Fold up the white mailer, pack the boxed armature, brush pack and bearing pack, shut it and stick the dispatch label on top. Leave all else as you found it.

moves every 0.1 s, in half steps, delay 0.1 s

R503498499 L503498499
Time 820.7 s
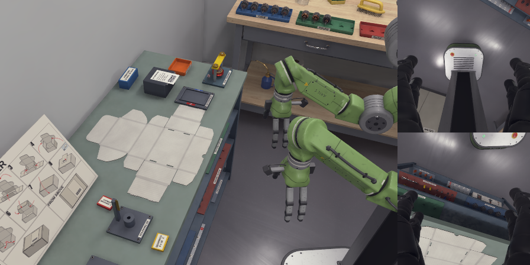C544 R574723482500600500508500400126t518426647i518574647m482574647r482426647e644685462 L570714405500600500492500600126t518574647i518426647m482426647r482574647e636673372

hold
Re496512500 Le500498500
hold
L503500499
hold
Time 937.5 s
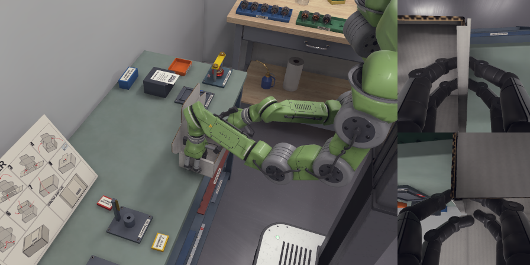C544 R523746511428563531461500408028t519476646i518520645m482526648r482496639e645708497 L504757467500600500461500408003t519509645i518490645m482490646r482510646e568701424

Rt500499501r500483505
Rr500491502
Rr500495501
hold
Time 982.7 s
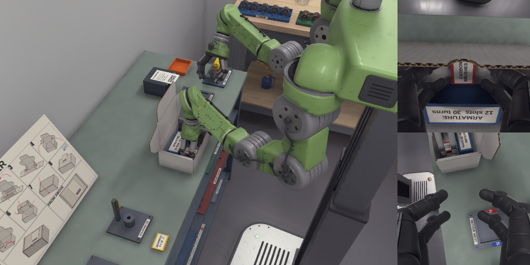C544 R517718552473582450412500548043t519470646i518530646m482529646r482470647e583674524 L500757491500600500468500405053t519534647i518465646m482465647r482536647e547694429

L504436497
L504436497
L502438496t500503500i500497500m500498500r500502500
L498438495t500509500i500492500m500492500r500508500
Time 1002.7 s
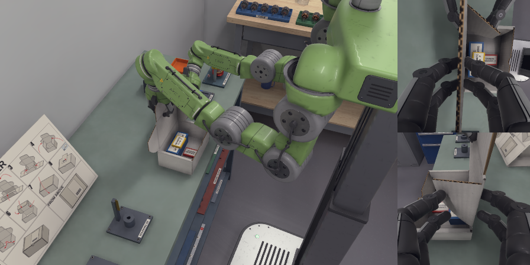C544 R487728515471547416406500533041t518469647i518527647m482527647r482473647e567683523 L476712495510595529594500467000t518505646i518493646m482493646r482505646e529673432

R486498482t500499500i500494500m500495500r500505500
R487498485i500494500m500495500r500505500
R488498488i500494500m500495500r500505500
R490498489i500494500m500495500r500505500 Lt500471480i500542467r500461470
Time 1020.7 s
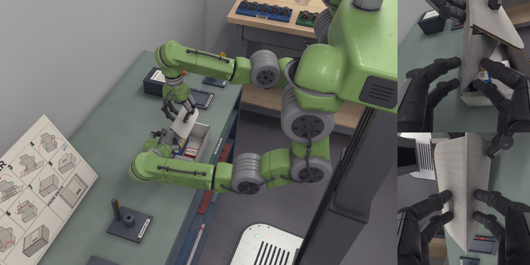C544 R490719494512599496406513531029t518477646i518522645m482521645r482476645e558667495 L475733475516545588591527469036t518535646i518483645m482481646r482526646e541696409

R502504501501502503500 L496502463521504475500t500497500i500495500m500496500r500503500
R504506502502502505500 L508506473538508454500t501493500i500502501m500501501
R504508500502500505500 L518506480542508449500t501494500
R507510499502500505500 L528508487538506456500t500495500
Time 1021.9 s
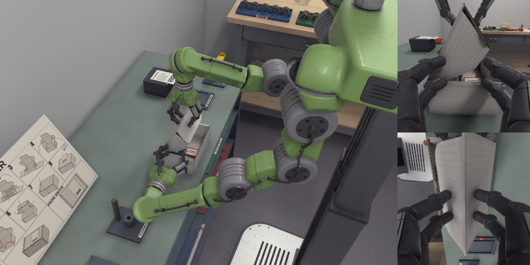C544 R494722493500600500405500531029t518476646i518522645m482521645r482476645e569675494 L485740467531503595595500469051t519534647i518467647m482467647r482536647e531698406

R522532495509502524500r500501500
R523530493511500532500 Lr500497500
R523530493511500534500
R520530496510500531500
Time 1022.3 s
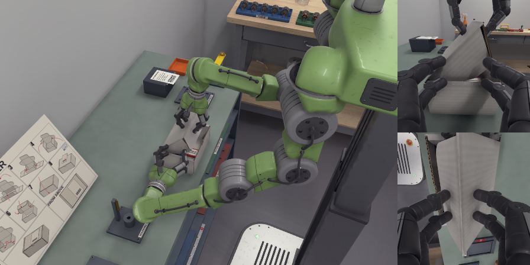C544 R499727491483598506407482531031t518474646i518522645m482521645r482474646e583685493 L485740467531502595595500469051t519534647i518467647m482466647r482535647e531698406

R515528496510500529500t500503499r500503499
R512528497511500527500t500504499m500499500 Lr500496500
R510526498510500527500r500504499
R507522499507500523500t500504499
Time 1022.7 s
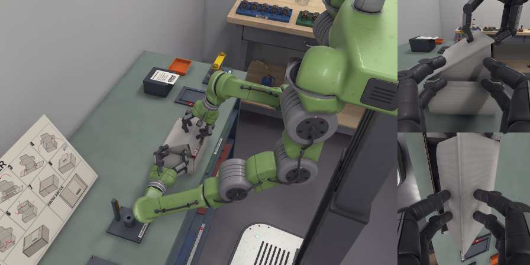C544 R503733490460591514414458529031t518475646i518522645m482522645r482474646e603694494 L485740467531502595595500469051t519534647i518467647m482466647r482535647e531698406

R502514501505500513500
R499508502502500505500t500504499r500504499
Rt500505499 Lm500501499r500496499
Ri500497499m500497499
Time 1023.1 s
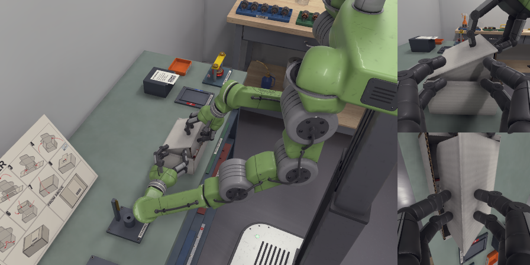C544 R504735489452586516418450528031t518476646i518523645m482522645r482475645e607696495 L485740467531502595595500469051t519534647i518467647m482466647r482535647e531698406

Rt500501500i500501500m500501500r500500499 Lr500495499
R504510502t500500499r500499500 Lm500501500
R512518499t500500499
R514518498497500488500t500495500i500507500m500507500r500494501 L504504502
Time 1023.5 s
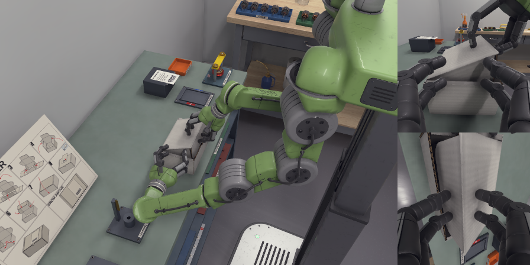C544 R505737489452586516418450528034t518475646i518525645m482524645r482474645e608696495 L485740467531502595595500469051t519534647i518467647m482466646r482535647e531698406

R512514497491500472500t500494500i500508500m500509500r500493501 L503496499m500502500r500494499
R508508497486500460500t500493501i500509501m500509501 L499488497
R507506499484500455500i500507501m500507501 L497480492r500499500
R504506500486500456500i500505501m500503501 L494472475m500500501r500503501
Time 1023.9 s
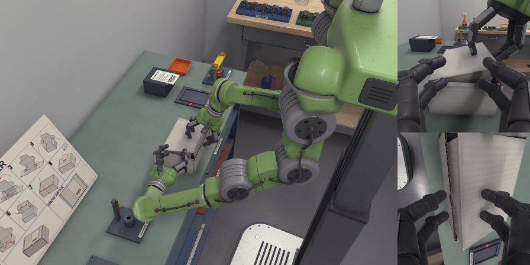C544 R507740488472596509409471530049t518468646i518534646m482534646r482468646e602694494 L485738467531503595595500469051t519534647i518467647m482467646r482529646e532698406

R504506500487500458500 L491468458t500497500i500503500m500502500r500498501
R503506499488500465500i500501500 L486466449t500491500i500509500m500508500r500492500
R500506500490500473500i500499500m500498500 L483466448495500502500t500488500i500512500m500512500r500488500
R502506501493500481500i500498500 L481464447477502507500t500488500i500513500m500512500r500488500
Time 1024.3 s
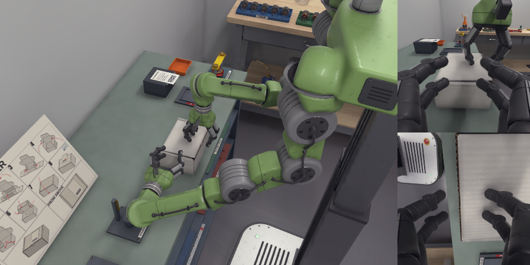C544 R508741488500600500405500532054t518467646i518537646m482536646r482467646e586687493 L482732457531504595595500469040t519528647i518472647m482472647r482526647e532695403

R502506501495500487500i500497500m500497500 L481464451461502512500t500488500i500512500m500512500r500489500
R504506502i500496500 L480466457452500517500t500495499i500507498m500507498r500493498
R504506500i500496501 L478470463452500517500t500485494i500521491m500521491r500479491
R506508501i500496501 L478476472456502514500t500497500i500503500m500503500r500499500
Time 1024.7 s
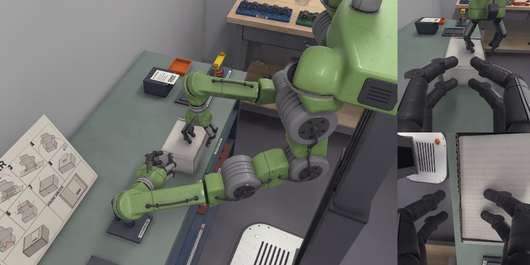C544 R508742488508600497406509532052t518467646i518536646m482534646r482467646e580684493 L477725447529535589595500469015t519516646i518485646m482485646r482514646e534689401

Ri500496501m500498500 L480482482461502512500t500494498i500509497m500508497r500492497
Rm500499500 L482488491466500511500t500505503i500493504m500494504r500507504
L488494497472500509500t500503502
Ri500496500 L496496500484500506500
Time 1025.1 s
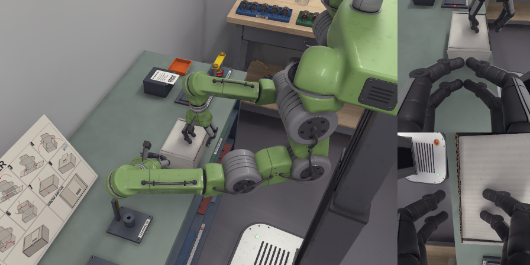C544 R508742488507600497405508532051t518467646i518534647m482533647r482467646e580684493 L472723443525560576595500469004t519511645i518491645m482490645r482509645e534684402

hold
Ri500496500 L502498501499500502500
hold
hold
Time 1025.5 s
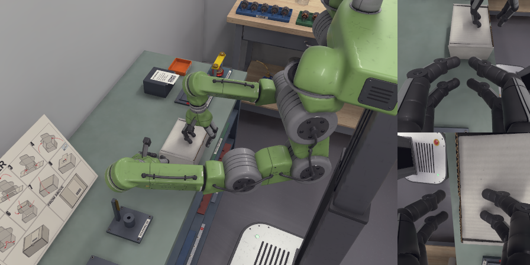C544 R508742488507600497405508532050t518467646i518534646m482533646r482467646e581685493 L472723442524564573595500469010t519513647i518487646m482487647r482513647e534684402

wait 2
Ri500496500 L504500502
Ri500496500 L505500504
Ri500496501 L505500504
hold
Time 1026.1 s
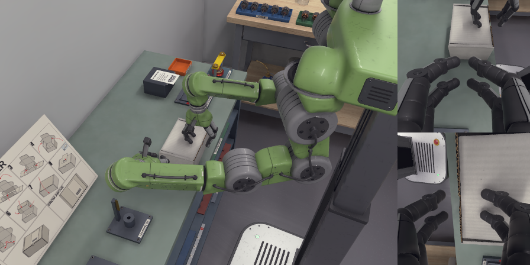C544 R508742488508600497405508532048t518467646i518532646m482533646r482467646e581685493 L472723443524564573595500469010t519513647i518487646m482487647r482513647e534684403

Rm500500501
hold
R504500500i500499500
R504484500
R504470502i500501500m500499500
R502462501i500502500
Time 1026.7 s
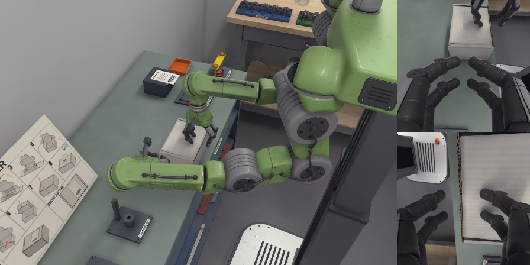C544 R508740488508600497405509531047t518467646i518531647m482534647r482467646e580683493 L472723443524564573595500469010t519513647i518487646m482487647r482513647e534684403

R502468510501500503500t500504500i500495499m500495499r500504500
R501478536505500513500m500494499
R494486573509500524500t500504500i500495500r500504500
R489494612511500532500t500501500i500500501m500499500r500501500
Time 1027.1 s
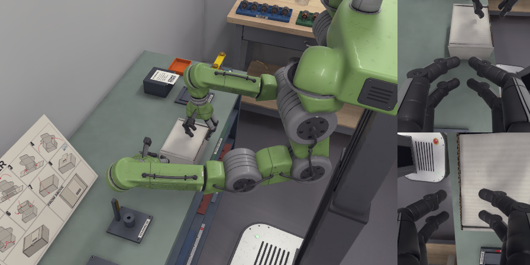C544 R508734491504600499405504532042t518470646i518528646m482530646r482470646e582682494 L472723443524564573595500469010t519513647i518487646m482487647r482513647e534684403

R486498637513502537500t500506499i500492498m500492498r500509498
R484498645514502540500t500501500i500499500m500500501r500501500
R484500645515500543500t500503500i500494499m500495500r500505500
R484502645517500543500t500499501i500503501m500502501r500499501
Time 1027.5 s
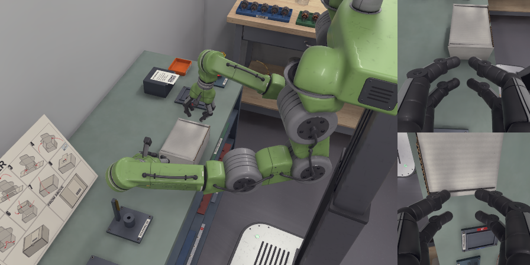C544 R504733518478597507408477532032t518474646i518523646m482525646r482475645e591690498 L472723443524564573595500469010t519513647i518487646m482487647r482513647e534684403

R484500641517500543500
R485498635518502542500
R487502625517502539500m500501500
R486504613515500538500
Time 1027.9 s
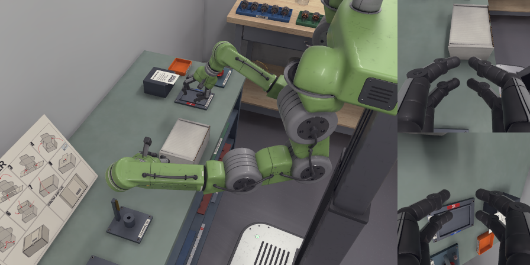C544 R499734552447583518421445527036t518473647i518525647m482526646r482474646e596698502 L472723443524564573595500469010t519513647i518487646m482487647r482513647e534684403

R488510600512502535500
R491524589512502530500
R493536576511502527500
R492542567510500525500
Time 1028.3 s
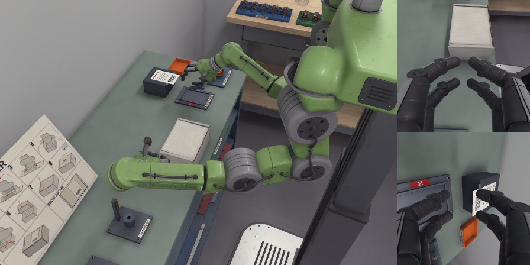C544 R496736571432569523435428523036t518473647i518526647m482526646r482474646e595702505 L472723443524564573595500469010t519513647i518487646m482487647r482513647e534684403

R494536555508500520500
R498520528504502511500
hold
hold
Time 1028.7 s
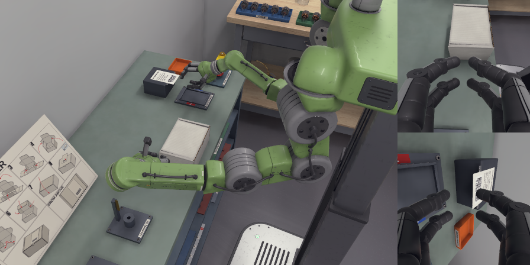C544 R494743583423558527445419519036t518473647i518526647m482526646r482474646e594705509 L472723443524564573595500469010t519513647i518487646m482487647r482513647e534684403

hold
hold
hold
R500500500
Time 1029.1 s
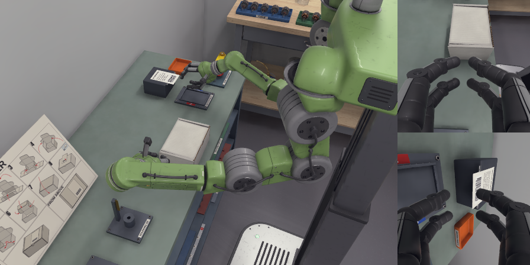C544 R494743582423558527445418519036t518473647i518526647m482526646r482474646e594705508 L472723443524564573595500469010t519513647i518487646m482487647r482513647e534684403

hold
R501498498
hold
hold
R485502504
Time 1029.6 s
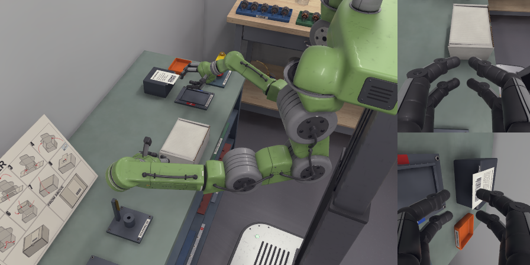C544 R494743582423558527445419519036t518473647i518526647m482526646r482474646e594705508 L472723443524564573595500469010t519513647i518487646m482487647r482513647e534684403

R467504509
R457506511
R457506511
R464506511
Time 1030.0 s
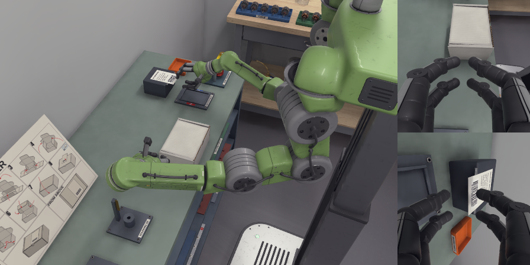C544 R487744584423558527445419519036t518473647i518526647m482526646r482474646e590704512 L472723443524564573595500469010t519513647i518487646m482487647r482513647e534684403

R469504510
R479504508
R488502506
R496500503
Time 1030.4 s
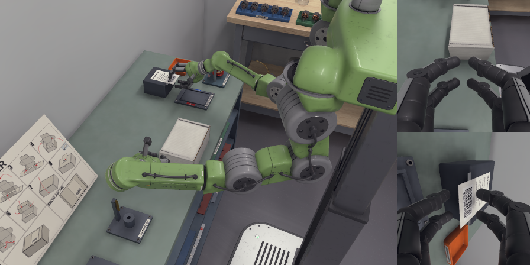C544 R480746586423558527445419519036t518473647i518526647m482526646r482474646e584702516 L472723443524564573595500469010t519513647i518487646m482487647r482513647e534684403

hold
hold
Rt500506500i500495500m500495500r500504500
hold
Rt500506500i500495500r500504500
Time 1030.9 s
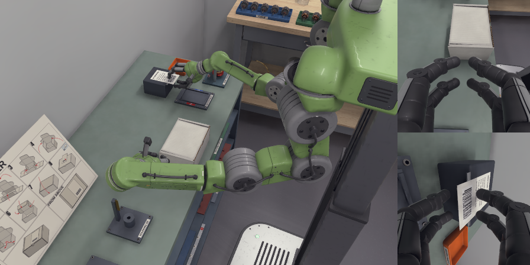C544 R479746587423558527445419519034t518475647i518525647m482526646r482475646e583702517 L472723443524564573595500469010t519513647i518487646m482487647r482513647e534684403

Rt500506500i500495500m500495500r500504500
Rt500506500i500495500m500495500r500504500
Rt500506500i500495500m500495500r500504500
Rt500506500i500495500m500495500r500504500
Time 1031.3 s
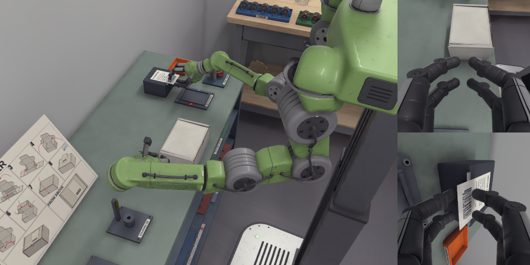C544 R479746587423558527445419519019t518483647i518518647m482519646r482480646e583702517 L472723443524564573595500469010t519513647i518487646m482487647r482513647e534684403

Rt500506500i500495500m500495500r500504500
Rt500506500i500495500m500495500r500504500
Rt500506500i500495500m500495500r500504500
Rt500505500i500495500m500495500r500504500
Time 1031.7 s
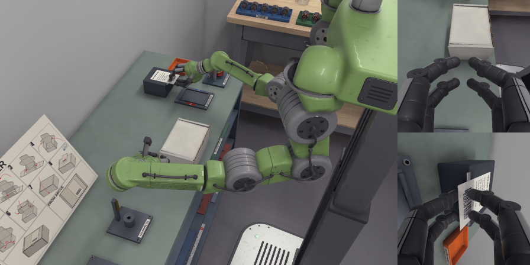C544 R479746587423558527445419519004t518492647i518512647m482513647r482485646e583702517 L472723443524564573595500469010t519513647i518487646m482487647r482513647e534684403

Ri500495500m500495500r500504500
Rt500501499i500500499m500499500r500504500
Ri500500499r500504500
Rr500505500
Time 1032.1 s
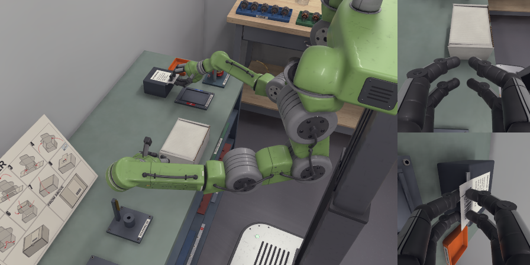C544 R479746587423558527445418519001t518494647i518510647m482510647r482489646e583702517 L472723443524564573595500469010t519513647i518487646m482487647r482513647e534684403

Rr500505500
Rm500498500r500501500
Rt500504499i500494498m500494498r500503498
hold
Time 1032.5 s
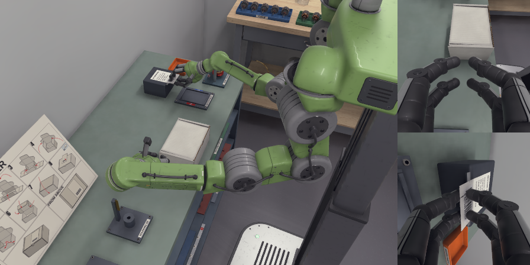C544 R479746587423558527445418519001t518494647i518511647m482510647r482493647e583702517 L472723443524564573595500469010t519513647i518487646m482487647r482513647e534684403

Rr500503498
Rt500503498
Ri500496498
hold
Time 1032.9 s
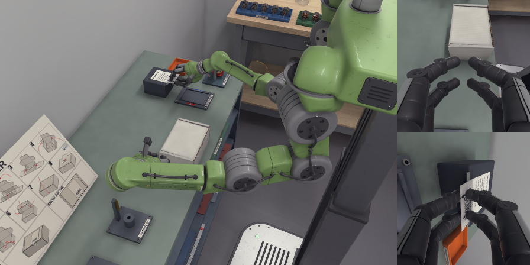C544 R479746587423558527445418519000t518494647i518510646m482510647r482494646e583702517 L472723443524564573595500469010t519513647i518487646m482487647r482513647e534684403

hold
R503494499
R503486499
R503478499
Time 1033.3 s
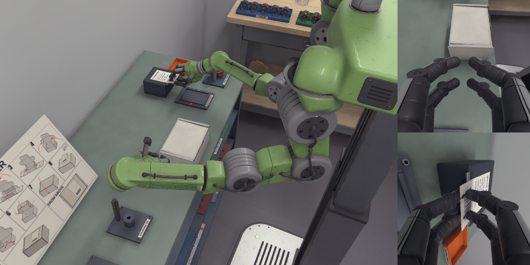C544 R479746587423558527445418519000t518494646i518510646m482510647r482494646e583702517 L472723443524564573595500469010t519513647i518487646m482487647r482513647e534684403

R500472500
R497462501
R495452502
R493444501
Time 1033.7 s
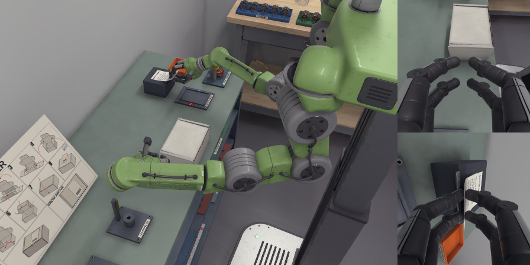C544 R479739587423558527445419519000t518495646i518509646m482508646r482494645e583700517 L472723443524564573595500469010t519513647i518487646m482487647r482513647e534684403

R492436503
R499432502
R508436497
R513446495
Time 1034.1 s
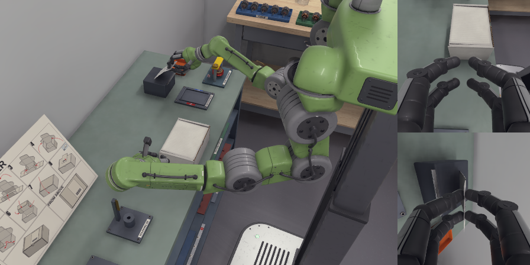C544 R478725588423558527445418519000t518495646i518509646m482508646r482494645e582697518 L472723443524564573595500469010t519513647i518487646m482487647r482513647e534684403

R513460495
R508476497
hold
hold
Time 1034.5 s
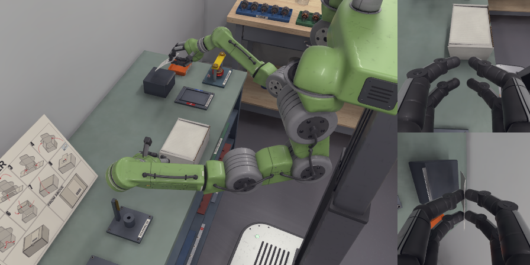C544 R480718587423558527445418519000t518495646i518509646m482508646r482494645e583696517 L472723443524564573595500469010t519513647i518487646m482487647r482513647e534684403

hold
hold
R510500469 L504498529495502502500
R517500437 L505500560487502505500
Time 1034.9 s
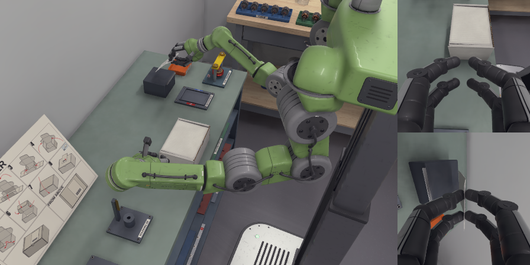C544 R479718586423558527445418519000t518495646i518509646m482508646r482494645e584697516 L472723444524565572595500469010t519513647i518487646m482487647r482513647e534684403

R519500418 L507500583481500507500
R520502410 L508500595479500508500
R524502398 L506500589481500507500
R525502386 L504498571486498507500
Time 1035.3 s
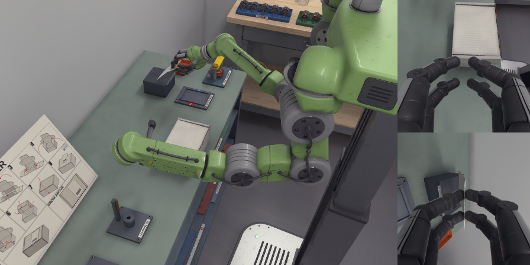C544 R484719568423558527445419519000t518495646i518509646m482508646r482494645e594700504 L473724462522575562595499467010t519513647i518487646m482487647r482513647e535686411

R527504373 L504498539
R529504365
R530502362
R530502362499498502500
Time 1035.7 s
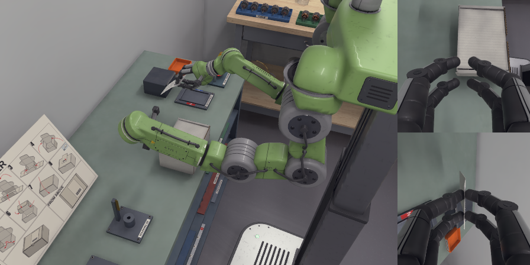C544 R490720541423558528445419519000t518495646i518509646m482508646r482494645e609700494 L473724469520579559595500468010t519513647i518487646m482487647r482513647e535686413

R529504370
R525504381
R524504394500498500500m500496498r500501500
R521504404
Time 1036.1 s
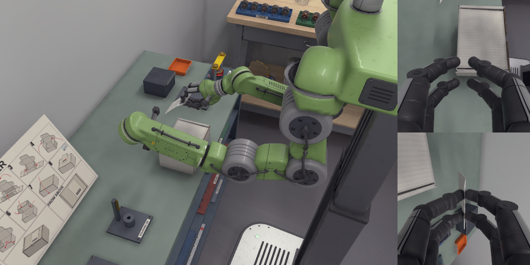C544 R495720516423558527446418519000t518495646i518509646m482508646r482494645e619699494 L473724469520578559595500468010t519513647i518487646m482487647r482513647e535686413

R518504416
R516502428
R512500457
hold
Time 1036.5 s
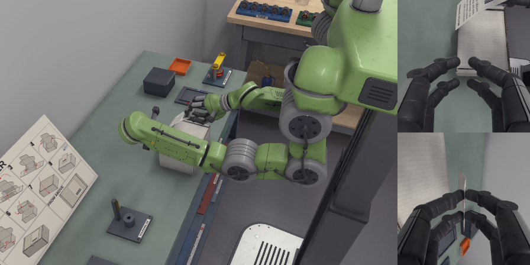C544 R499721498423557527446418519000t518495646i518509646m482507646r482493646e621699498 L473724469520578559595500468010t519513647i518487646m482487647r482513647e535686413

hold
R500500500
hold
hold
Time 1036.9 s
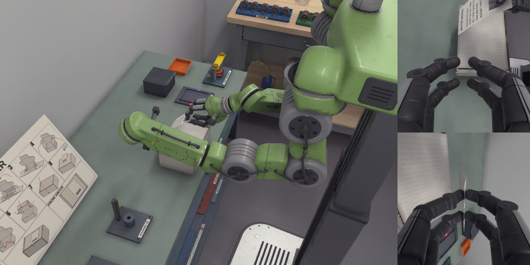C544 R499721496423558527445418519000t518495646i518509646m482507646r482493646e621699498 L473724469519578559595500468010t519513647i518487646m482487647r482513647e535686413

hold
R501500498 L501498498
hold
hold
hold
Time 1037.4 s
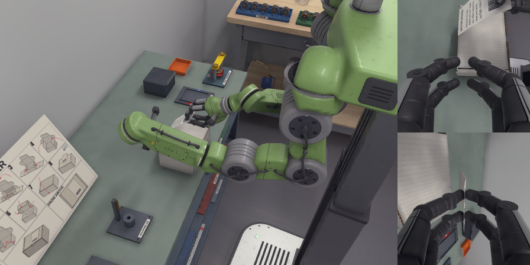C544 R499721496423558527445418519000t518495646i518509646m482507646r482493646e621699498 L473724469519578559595500468010t519513647i518487646m482487647r482513647e535686413

R507510499 L508504517489500504500
R510522498 L513510537479500508500
R509526500 L518514551473502510500
R506524501 L520516556471500510500
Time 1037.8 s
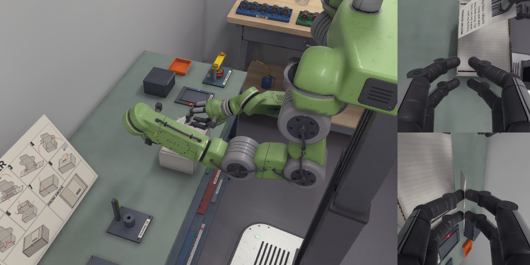C544 R500725496423558527445418519000t518495646i518509646m482507646r482493646e622700499 L475726475516586548595500468010t519513647i518487646m482487647r482513647e535686417

R505522498 L524520562465500512500
R508522497e502500501 L528524571463500513500e499500557
R513526495 L535530581460500514500
R518528495m500498499r500503499 L538532584457500515500
